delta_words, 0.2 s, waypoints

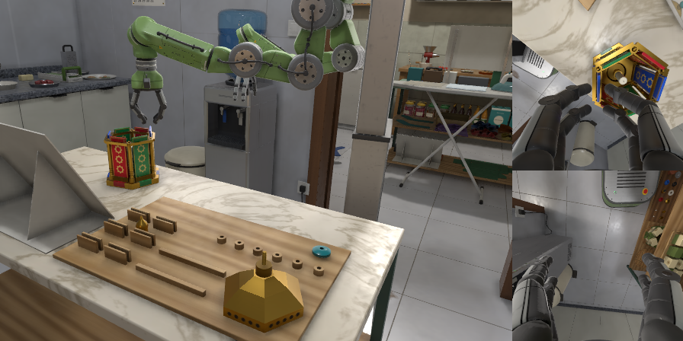R -37 302 1735, 0 100 0, -33 0 -94, 126, tips 18 -74 147, 18 74 147, -18 74 147, -18 -74 147. L -324 290 1208, 0 100 3, -98 0 -21, 18, tips 19 17 147, 18 -17 147, -18 -17 147, -18 17 147. Base. Camera 1315, 1 35 94, 100 -3 0

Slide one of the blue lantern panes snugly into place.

R right 0i500500500 L down 4 near 5 tipaway 1 close 1t500500500i500500500m500500500r500500500 B500500500
